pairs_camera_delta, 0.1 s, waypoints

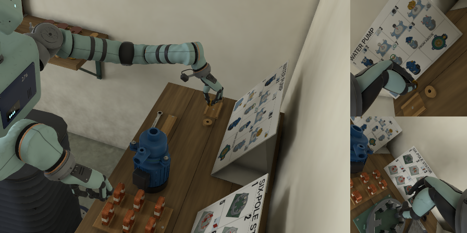R -182 181 780, -7 74 67, 99 12 -2, 11, tips 14 23 91, 14 56 92, 5 37 62. L 133 -55 1304, -7 74 67, -95 -26 18, 1, tips 13 -31 104, 17 -45 105, 4 -44 105. Base. Camera 938, 8 -74 -67

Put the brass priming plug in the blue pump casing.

R: position x=+0 y=+0 z=+0 rotation rx=-0.4 ry=-0.2 rz=-0.2 grip=+1 thumb thumb_x=+0 thumb_y=+0 thumb_z=+0 index index_x=+0 index_y=+0 index_z=+0 middle middle_x=+0 middle_y=+0 middle_z=-1 | L: position x=+7 y=-58 z=-52 rotation rx=+0.3 ry=+0.8 rz=+1.0 grip=-1 thumb thumb_x=+1 thumb_y=-15 thumb_z=-6 index index_x=+0 index_y=+9 index_z=-4 middle middle_x=+0 middle_y=+5 middle_z=-3 | base forward=+0 left=+0 turn_left=+0.0
